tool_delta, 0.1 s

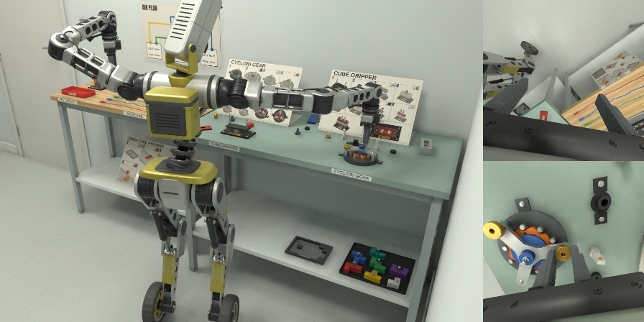R 525 710 1698, 0 100 0, 43 0 90, 23. L -578 461 1951, 0 100 0, -18 0 98, 110. Base. Camera 778, 0 43 90, 100 0 0

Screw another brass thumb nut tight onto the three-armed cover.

R500501500499500554477 B500500500
